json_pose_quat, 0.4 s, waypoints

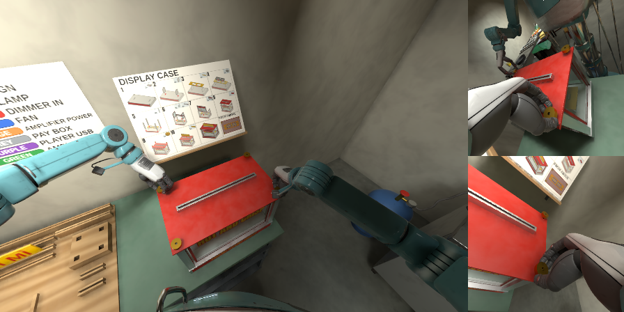R 441 -160 294, 0 0 -100, 99 12 0, 22, tips 15 26 124, 21 64 125, 4 62 125. L 443 266 296, 1 0 -100, 28 96 0, 23, tips 16 -27 124, 22 -64 125, 4 -65 125. Base. Head 0 45. Camera 96 0 804, 71 0 -70, 0 -100 0
{"right": {"position": [0.441, -0.160, 0.294], "rotation": [0.002, -0.665, -0.747, 0.000], "gripper": 0.022, "thumb": [0.015, 0.026, 0.124], "index": [0.021, 0.064, 0.125], "middle": [0.004, 0.062, 0.125]}, "left": {"position": [0.443, 0.266, 0.296], "rotation": [0.005, 0.139, 0.990, 0.000], "gripper": 0.023, "thumb": [0.016, -0.027, 0.124], "index": [0.022, -0.064, 0.125], "middle": [0.004, -0.065, 0.125]}, "base": [0.000, 0.000, 0.000], "head": [0.001, 0.780]}

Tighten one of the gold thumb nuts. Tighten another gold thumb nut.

{"right": {"position": [0.440, -0.160, 0.294], "rotation": [0.000, -0.781, -0.625, -0.001], "gripper": 0.008, "thumb": [0.016, 0.031, 0.123], "index": [0.021, 0.061, 0.124], "middle": [0.004, 0.060, 0.124]}, "left": {"rotation": [0.002, 0.302, 0.953, -0.001], "gripper": 0.008, "thumb": [0.016, -0.032, 0.123], "index": [0.022, -0.061, 0.124], "middle": [0.004, -0.063, 0.124]}, "head": [0.003, 0.779]}
